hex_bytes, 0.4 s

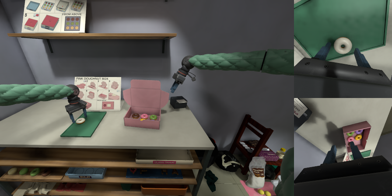R 185 280 742, -41 91 3, -13 -3 -99, 44. L -485 465 654, 0 100 0, -55 0 -84, 74. Base. Camera 509, 0 42 91, 100 0 0

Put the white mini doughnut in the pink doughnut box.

7FE7FD80480080080099E7FD7F88A180080080052A800800800
